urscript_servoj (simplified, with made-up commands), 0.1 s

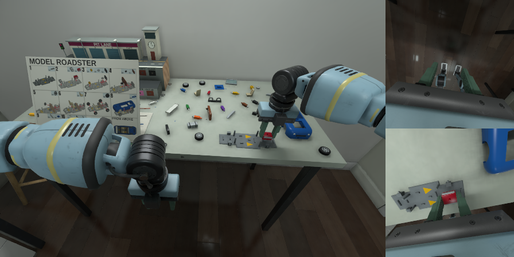R joints 119 30 -97 59 93 -83 34, 659 -268 43, 1 0 -100, -9 -100 0, 31. L joints 118 29 -105 114 -98 77 -96, 427 90 -5, 1 0 -100, -5 -100 0, 57. Torso joints 364. Base. Head 0 42. Camera 213 0 472, 74 0 -67, 0 -100 0
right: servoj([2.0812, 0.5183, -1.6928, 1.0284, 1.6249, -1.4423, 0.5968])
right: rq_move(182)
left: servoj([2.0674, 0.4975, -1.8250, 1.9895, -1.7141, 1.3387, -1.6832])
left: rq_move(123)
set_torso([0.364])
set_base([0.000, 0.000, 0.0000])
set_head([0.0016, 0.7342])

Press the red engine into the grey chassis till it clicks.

right: servoj([2.1103, 0.5246, -1.7370, 1.0502, 1.6438, -1.4191, 0.6186])
right: rq_move(252)
left: servoj([2.0821, 0.5000, -1.8175, 1.9974, -1.7043, 1.3471, -1.6805])
set_torso([0.358])
